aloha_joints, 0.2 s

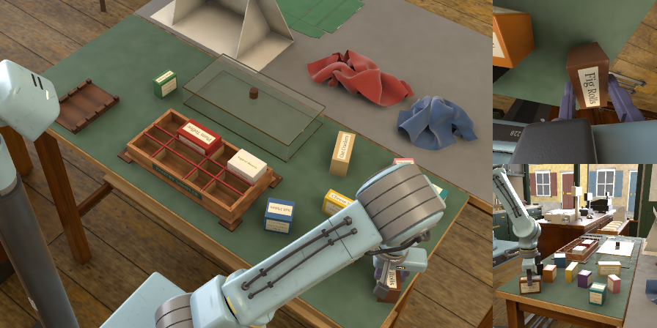R joints 42 43 27 118 -49 33 -25, 476 -165 52, -1 1 -100, 52 -86 -1, 41. Torso joints 582. Base. Camera -263 -319 1219, 53 37 -76, 60 -80 3
[0.737, 0.759, 0.476, 2.054, -0.852, 0.581, -0.430, 0.57, 0.582, 0.000, 0.000, 0.000]

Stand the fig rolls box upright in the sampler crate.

[0.762, 0.722, 0.510, 2.053, -0.828, 0.627, -0.473, 0.43, 0.582, 0.000, 0.000, 0.000]
